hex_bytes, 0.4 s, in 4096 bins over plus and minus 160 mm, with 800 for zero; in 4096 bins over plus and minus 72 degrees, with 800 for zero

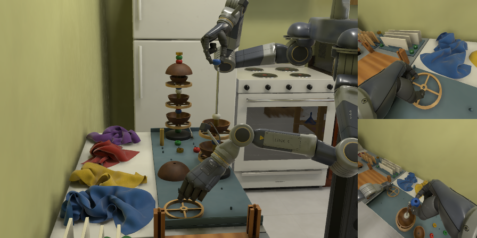R 131 179 1334, 13 91 -40, -95 0 -31, 12, tips 15 29 124, 15 67 125, 7 45 63, -10 43 56, -22 42 51. L 32 536 1027, -33 90 27, 63 0 78, 22, tips 15 -21 124, 15 -73 125, 6 -44 74, -10 -40 66, -22 -39 60. Base. Camera 601, 0 28 96, 100 -1 0

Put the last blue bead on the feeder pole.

8AF7F486E800800800FFF800800800800800800800800800800800800800800800800800800800800800C61800800800800800800800800800800800800800800800800800800
